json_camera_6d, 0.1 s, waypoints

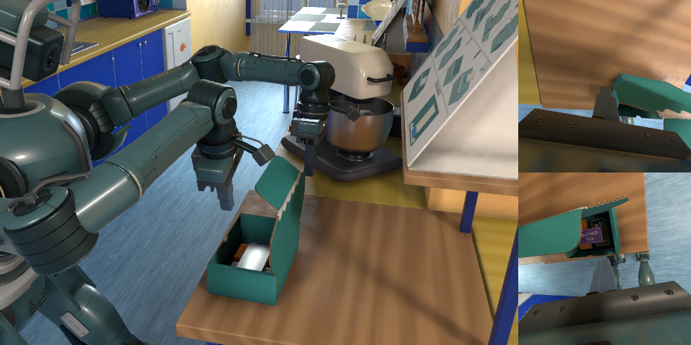R -57 53 937, 7 76 64, -25 64 -73, 0. L 111 -5 1181, -5 95 30, -27 28 -92, 0. Base. Camera 658, 1 -91 -42
{"right": {"position": [-0.057, 0.053, 0.937], "rotation": [0.966, 0.110, -0.235, -0.250, 0.638, -0.728], "gripper": 0.000}, "left": {"position": [0.111, -0.005, 1.181], "rotation": [0.961, 0.127, -0.245, -0.271, 0.278, -0.921], "gripper": 0.000}, "base": [0.000, 0.000, 0.000]}

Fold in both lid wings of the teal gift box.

{"right": {"position": [-0.037, 0.101, 0.882], "rotation": [0.966, 0.116, -0.231, -0.253, 0.604, -0.755], "gripper": 0.000}, "left": {"position": [0.111, -0.004, 1.179], "rotation": [0.961, 0.127, -0.245, -0.271, 0.279, -0.921], "gripper": 0.000}, "base": [0.000, 0.000, 0.000]}
